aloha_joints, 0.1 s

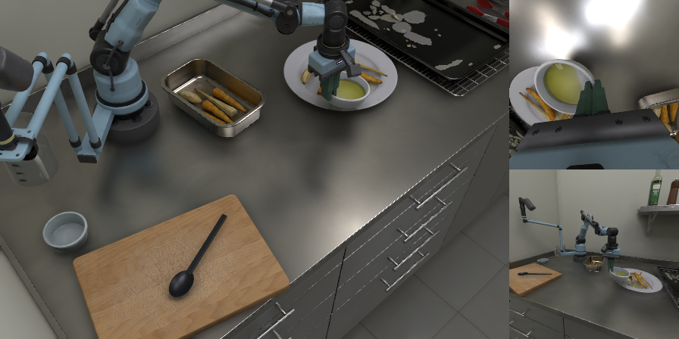R joints -3 38 113 1 88 -127, 489 30 98, 3 3 -100, -76 -64 -4, 4. Camera 404 -938 942, -6 65 -76, 100 8 -1
[-0.050, 0.655, 1.967, 0.024, 1.540, -2.221, 0.04]

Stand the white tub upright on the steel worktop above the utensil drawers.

[0.031, 0.674, 1.989, 0.068, 1.496, -2.303, 0.00]
